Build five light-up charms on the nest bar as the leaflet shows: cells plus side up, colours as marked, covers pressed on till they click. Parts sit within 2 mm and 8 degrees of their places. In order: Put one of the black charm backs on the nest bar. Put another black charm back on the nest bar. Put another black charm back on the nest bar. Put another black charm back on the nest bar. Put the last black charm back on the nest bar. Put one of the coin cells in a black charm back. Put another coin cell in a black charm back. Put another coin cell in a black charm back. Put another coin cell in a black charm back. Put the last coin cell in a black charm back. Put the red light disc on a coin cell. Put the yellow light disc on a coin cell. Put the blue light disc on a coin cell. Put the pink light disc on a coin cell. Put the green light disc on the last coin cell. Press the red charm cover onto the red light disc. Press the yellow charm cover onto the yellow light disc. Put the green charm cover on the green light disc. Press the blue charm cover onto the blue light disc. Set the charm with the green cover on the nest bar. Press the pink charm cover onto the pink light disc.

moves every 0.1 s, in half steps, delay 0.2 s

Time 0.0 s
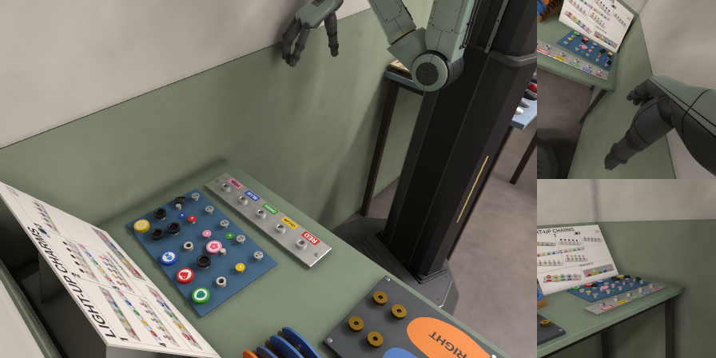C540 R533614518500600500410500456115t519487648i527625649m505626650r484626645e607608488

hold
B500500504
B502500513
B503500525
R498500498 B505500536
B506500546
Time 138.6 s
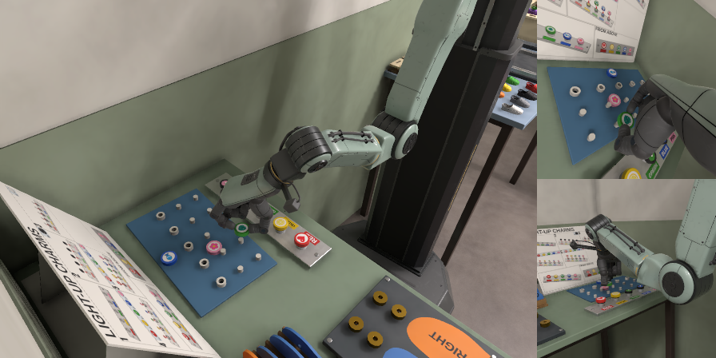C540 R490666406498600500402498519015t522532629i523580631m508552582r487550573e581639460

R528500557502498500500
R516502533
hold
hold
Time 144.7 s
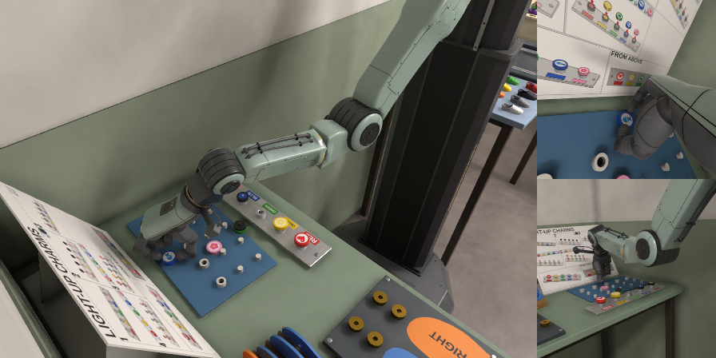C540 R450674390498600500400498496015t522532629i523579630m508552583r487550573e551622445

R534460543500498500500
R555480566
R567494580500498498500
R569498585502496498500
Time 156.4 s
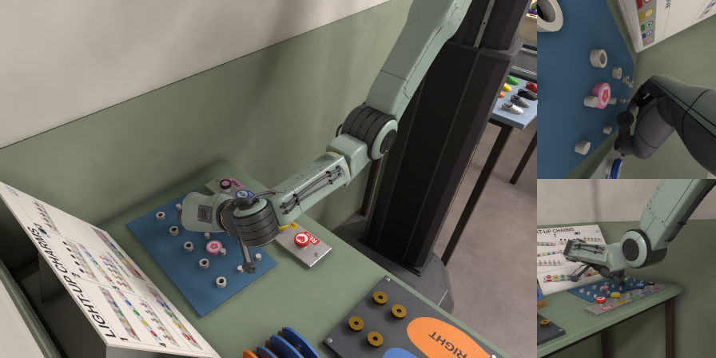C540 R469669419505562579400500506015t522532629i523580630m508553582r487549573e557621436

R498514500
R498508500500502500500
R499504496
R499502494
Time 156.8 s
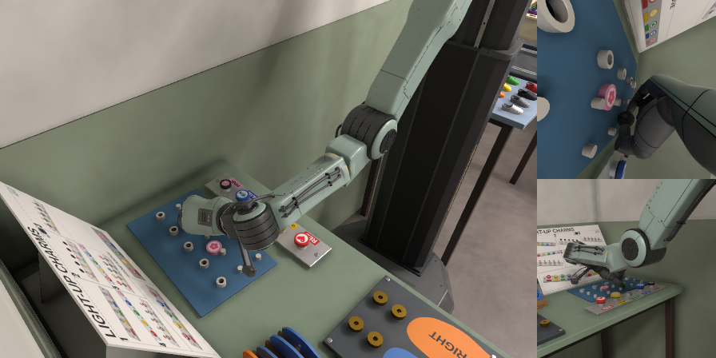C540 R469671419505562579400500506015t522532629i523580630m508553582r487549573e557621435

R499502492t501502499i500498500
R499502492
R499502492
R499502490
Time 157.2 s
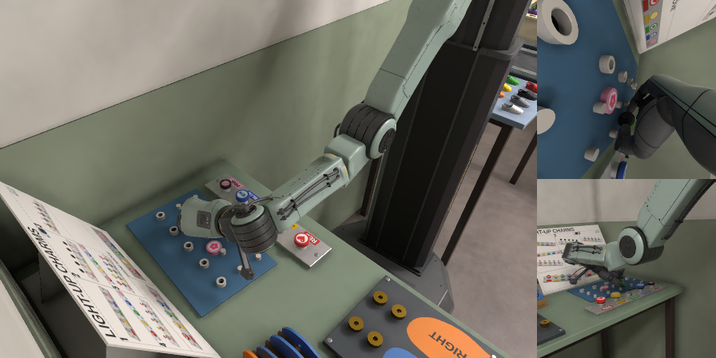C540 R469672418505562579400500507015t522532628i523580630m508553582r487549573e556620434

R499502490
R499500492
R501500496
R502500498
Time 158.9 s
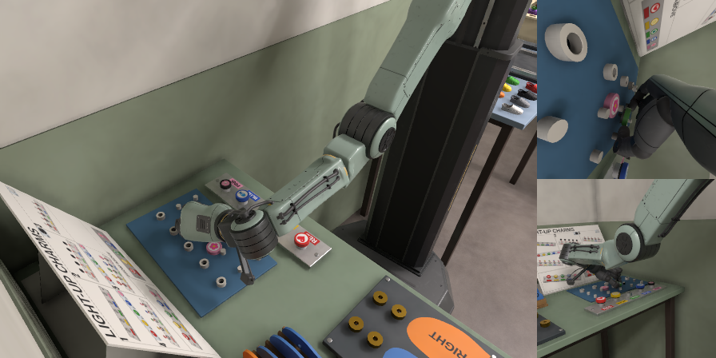C540 R469672415505562579400500507022t522528628i522585631m508553585r487548576e555618432

hold
R498498500
hold
hold
hold
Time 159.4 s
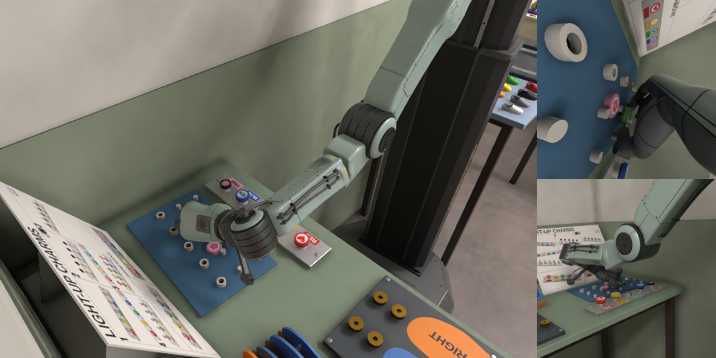C540 R469672415505562579400500507023t522527628i522586631m508552589r487548579e555618432

R502480500
R502464500498498498500
R502472502490490497500
R501486504483482493500
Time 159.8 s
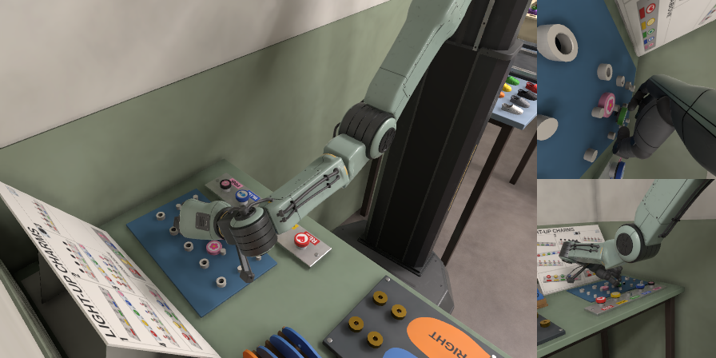C540 R469669415505562578400500507023t522527628i522586631m508553589r487548579e555618432

R501492504479478493500t500501500i500499500
R502494502475476492500t500502500i500498499
R502494502471472490500t500501500i500499500
R502494502467468489500t500501500i500499500
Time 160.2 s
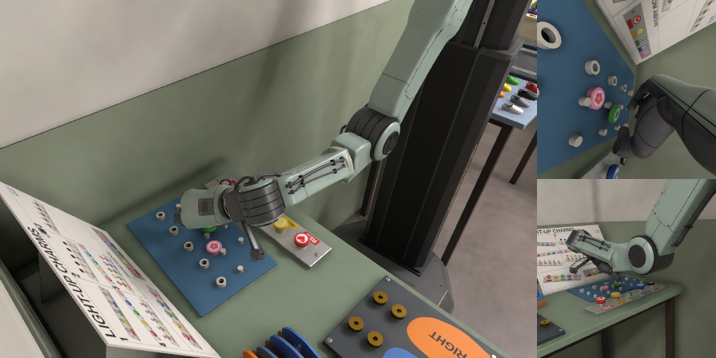C540 R469666415498572569400505492022t522527628i522585631m508553589r487548579e561625440

R502494502463464489500
R500496502461462488500
R500496502461462488500
R500498502462464486500
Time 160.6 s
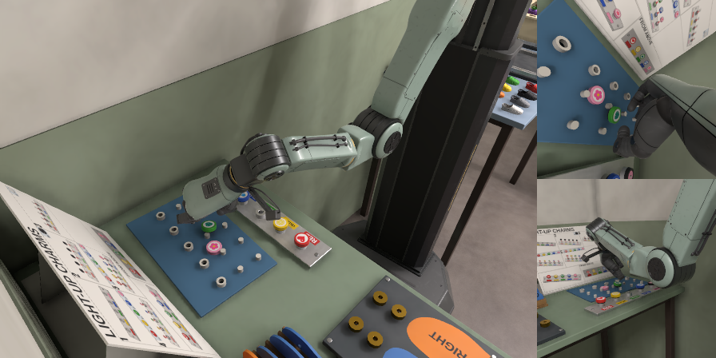C540 R469666414489588547407507465020t522529629i523584630m508553589r487548579e567632452

R498500502464464487500
R497502504463466489500
R497504504463468489500
R497504504465468487500
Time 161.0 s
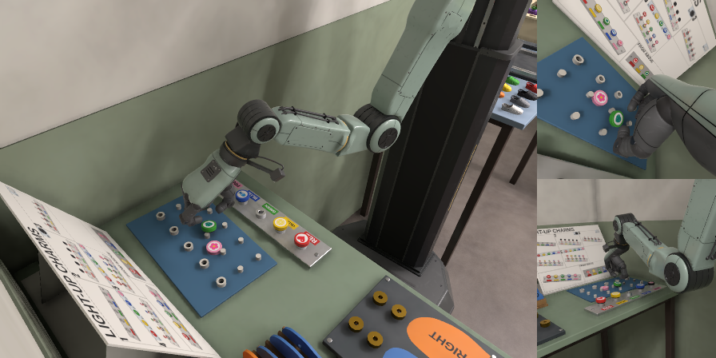C540 R469665413489598517421502439020t522529628i523584630m508553589r487548579e568636462

R495506503465468487500
R495506503469472490500
R497506504475476490500
R498504502485486494500
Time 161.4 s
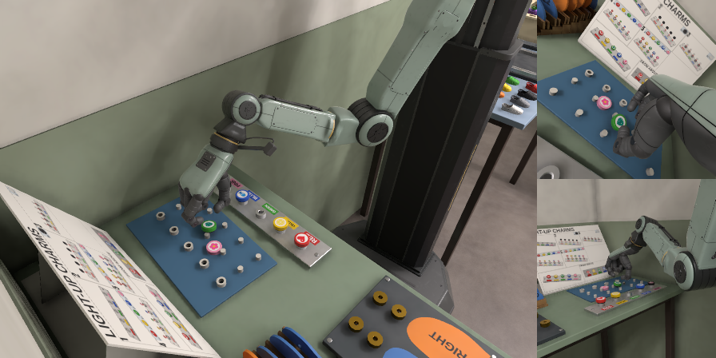C540 R469666413496599490438489422020t522529628i523584630m508553589r487548579e566636469

hold
hold
R502502500
R500512498
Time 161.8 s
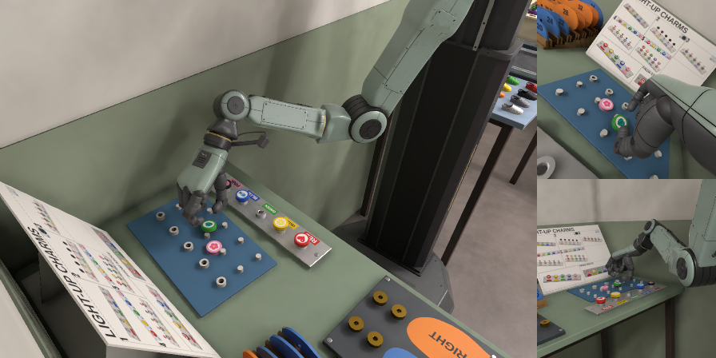C540 R468667413500598481445484418020t522529628i523584630m508553589r487548579e563635471

R499522496
R501524494
R501520494t500501500i500498500
R501514496t500504500i501495500
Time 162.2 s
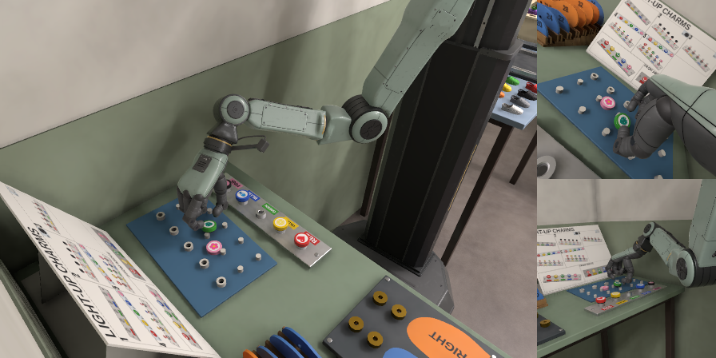C540 R468670412500598481444484418020t522529628i523584630m508553589r487548579e563635471

R500506500t500504500
R500502500t500504500i501495500
Rt500498500i500499500
Rt500500499i500498499m500500498r500500498
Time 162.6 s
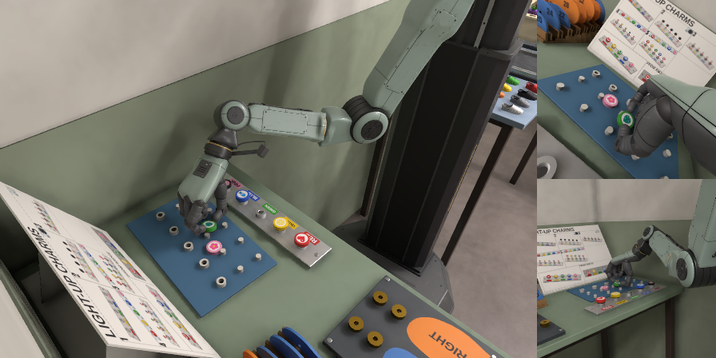C540 R468672411500598481444484418016t522532629i523580631m508553589r487548579e563635471

Rm500500496r500500497
Rt500502499i500498499r500500496
Rt500502500m500500496
Rr500501498
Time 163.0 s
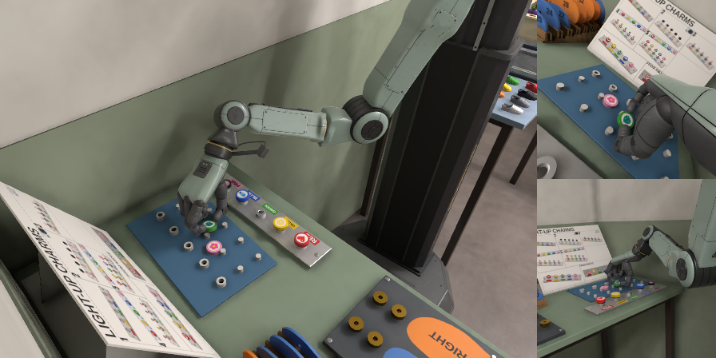C540 R469672411500598481444484418016t522531628i523579630m508553586r487548577e563635471

R500498500r500501498
R500494500m500500499
R500490500
R500486500
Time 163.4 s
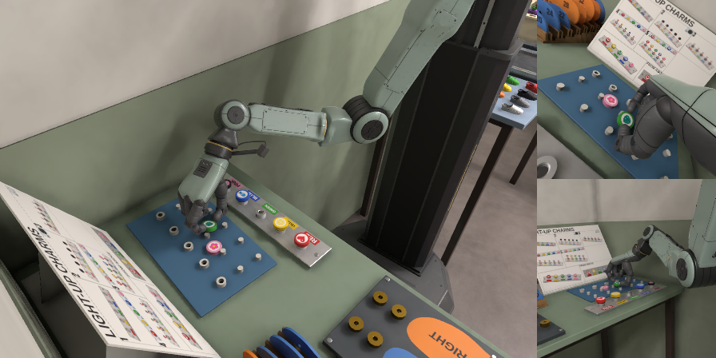C540 R469672411500598481444484418015t522532629i523579630m508553583r487549574e563635471

R500484500
R502482500500502500500
R508480503502516498500
R519478507505530497500
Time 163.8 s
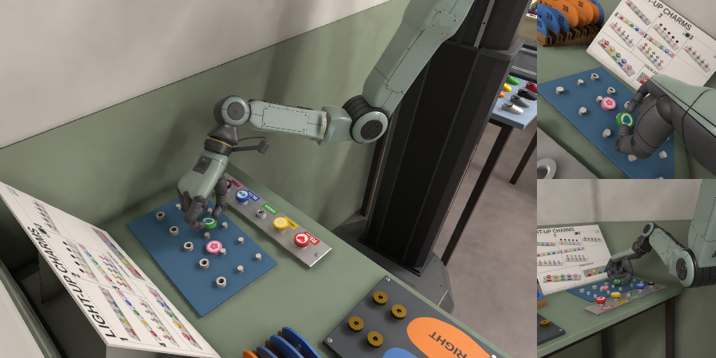C540 R469669411500598481444484419015t522532629i523579630m508553583r487549573e563635471

R535482513507542497500
R548490517509552495500
R556496520509558493500
R558500520509560493500
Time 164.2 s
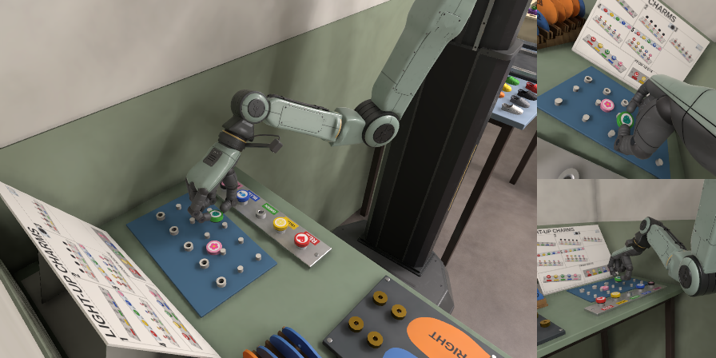C540 R474665414498599485425488435015t522532629i523579630m508553583r487549573e571638471

R557502522511562493500
R559500523511562493500
R555500522509560495500
R552500520509556495500
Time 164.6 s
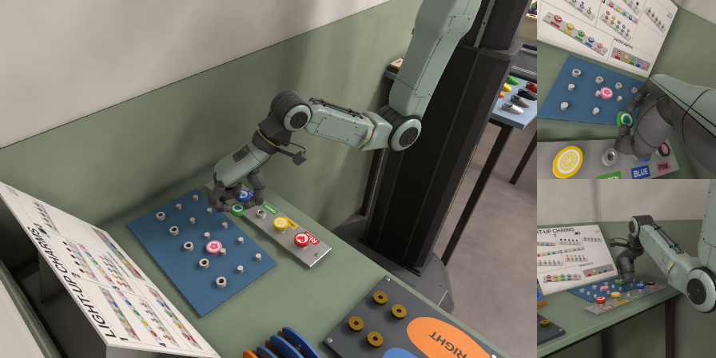C540 R487665419498600492403496476015t522532629i523579630m508553583r487549573e585642472

R542500516509546493500
R531500512507536495500
R517502507505520497500
hold
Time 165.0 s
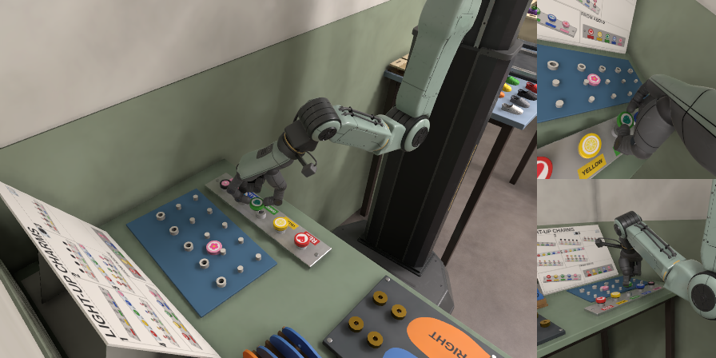C540 R497664423498600498401499515015t522532629i523579630m508553583r487549573e591642472

R502502500
R500500500502500498500
hold
hold
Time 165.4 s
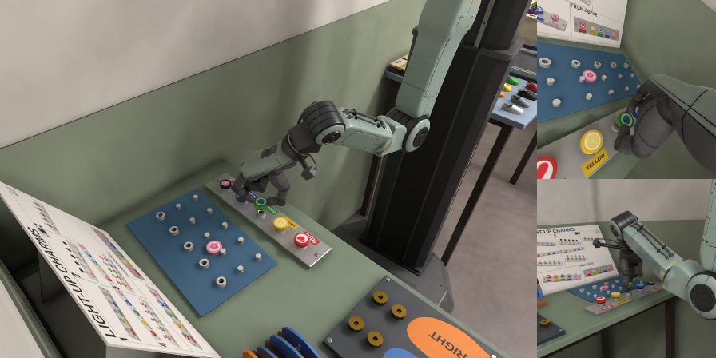C540 R499665424499600499402500520015t522532629i523579630m508553583r487549573e591642472

R500508502496500497500
R500514502493500495500
R500516502
R500514500498500500500
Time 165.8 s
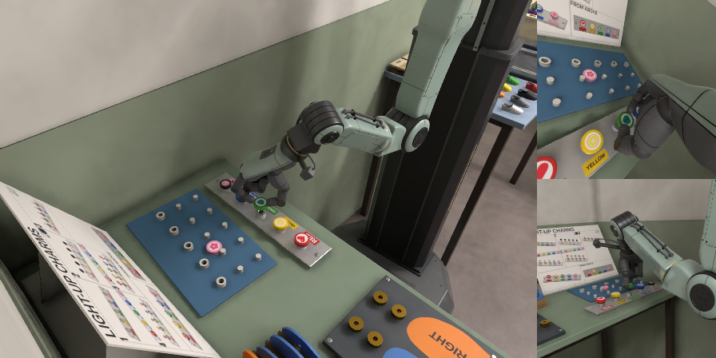C540 R499666424501600498402502521015t522532629i523579630m508553583r487549573e591642472

R500514498
R500514500
R500510500
R502506500
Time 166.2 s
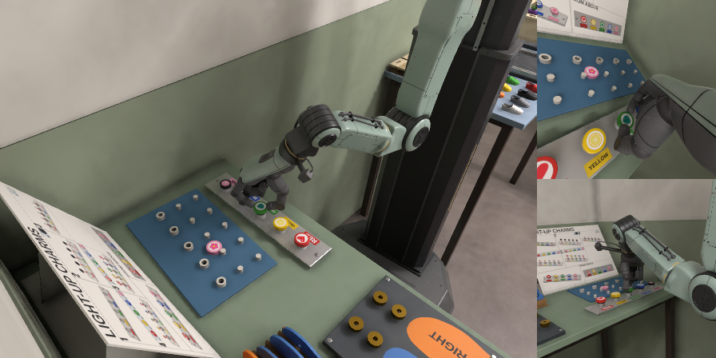C540 R499669424502600496402503521015t522532629i523579630m508553583r487549573e592643473

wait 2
R500502500
hold
Ri500498500
R500500500i500499500
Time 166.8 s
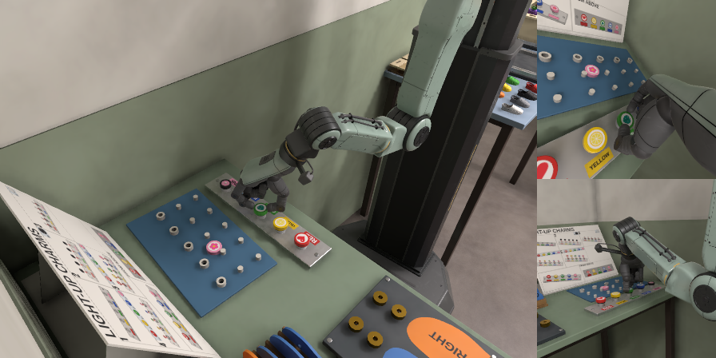C540 R499670424502600496402503521015t522532629i523579630m508553583r487549573e592643473

Rt500499500i500501500
R500498500
R500498500500498500500t500498500i500501500
R500502500503484505500t500497500i500503500m500500501r500500501
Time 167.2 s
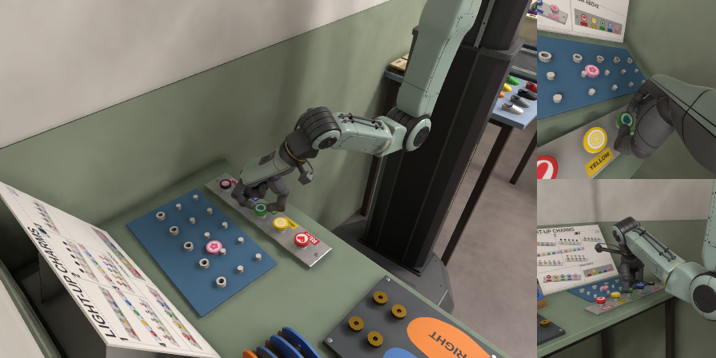C540 R499670424502600496402503521016t522532629i523580630m508553583r487549573e592643473

R502506498507466507500t500498500m500500504r500499504
R500504498505450507500m500500505r500499505
R500500500502440502500m500500505
R498498502500438502500r500500502
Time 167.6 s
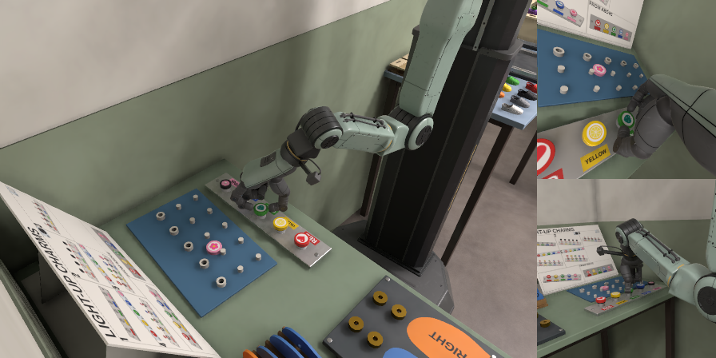C540 R499671424499600500400499502020t522529629i523583630m508552585r487548576e594643475

R498500500498438500500
R500500500498438500500m500500501r500500501
R498498500498438500500
R498500500500436500500
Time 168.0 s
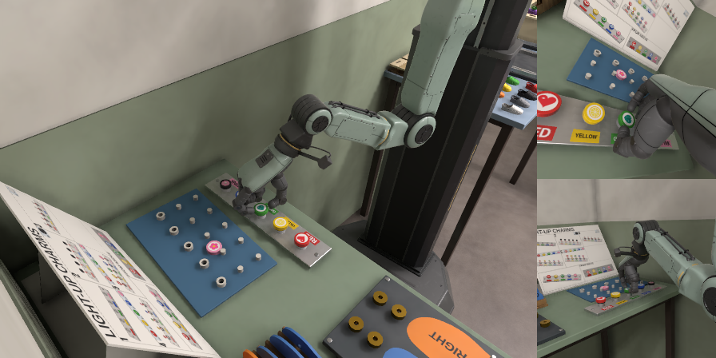C540 R499671424499600500410499456020t522529629i523583630m508552589r487548579e597643478

R498500500500440500500
R498498500498450500500
R500498500498464500500t500503500i500497500
R500500500t500505500i500495500
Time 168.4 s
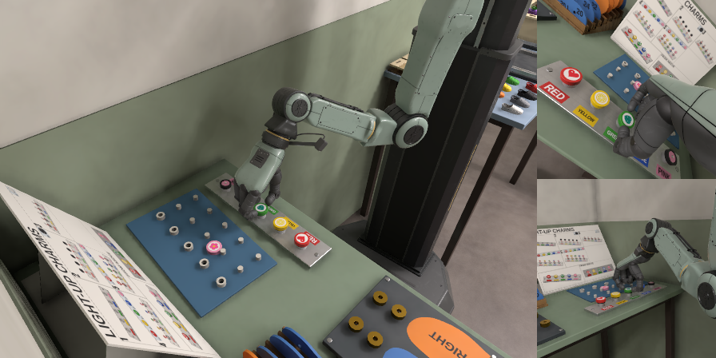C540 R499671424499600499439498420020t522529629i523583630m508552590r487548579e591643477

R500500500500496498500
Rt500499500i499500500
Rt500501499i500498499m500500499r500500499
Rt500502498i500497498m500499496r500500496
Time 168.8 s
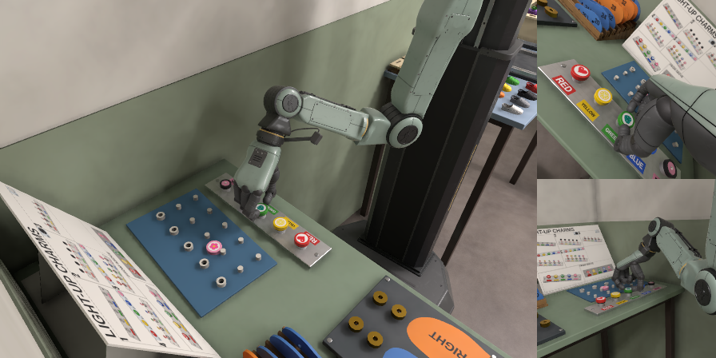C540 R499670424499600499450498414016t522532629i523580631m508552590r487548579e588642476

hold
Rt500503499i500496499m500500496r500500496
Rm500500496r500500497
Rm500500496r500500497
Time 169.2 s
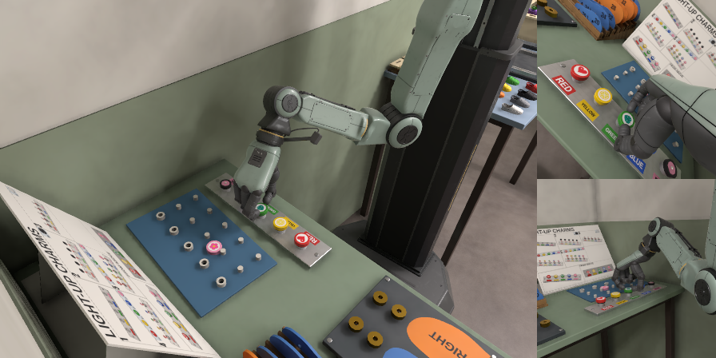C540 R498670424499600499449498414015t522532628i523580630m508552586r487548576e588642476

Rm500500496r500501497
hold
Rm500501497r500501498
R500502500500504500500
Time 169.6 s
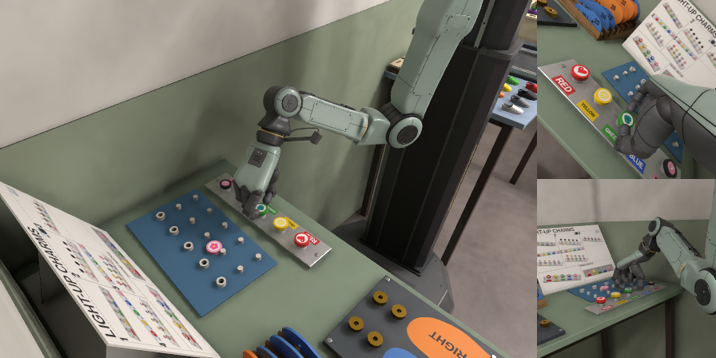C540 R498670424499600498449498414015t522532629i523580630m508552581r487549572e588642476

R500502500500516500500m500501498r500501498
R500502500500530500500
R502502500500540500500
R502502500500548500500
